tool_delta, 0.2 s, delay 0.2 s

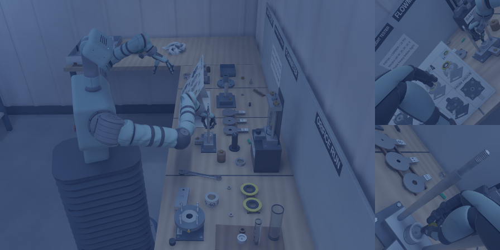R 64 1040 1503, 0 100 1, 99 0 12, 5, tips 13 29 104, 20 44 105, 5 49 105. L -168 841 1751, 0 100 0, -100 0 6, 81, tips 13 10 103, 18 -89 104, 3 -90 105. Base. Camera 1148, -2 56 83, 100 4 0

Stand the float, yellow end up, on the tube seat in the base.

R502501513499502500495t501512496i498496498m500492496 L500500500 B500500500
